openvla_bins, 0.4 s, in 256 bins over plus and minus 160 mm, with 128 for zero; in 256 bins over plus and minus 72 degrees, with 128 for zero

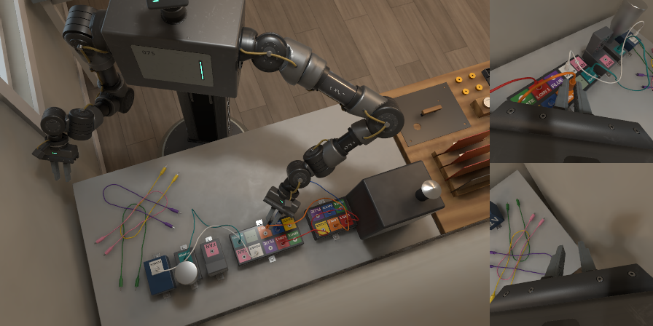R -618 47 1374, -10 86 51, -99 -13 3, 26. L 81 207 1368, -43 82 37, -85 -51 14, 11. Base. Camera 1489, 2 -33 -94

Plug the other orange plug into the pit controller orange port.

128 128 128 128 128 128 60 126 142 157 124 126 129 0 128 128 128
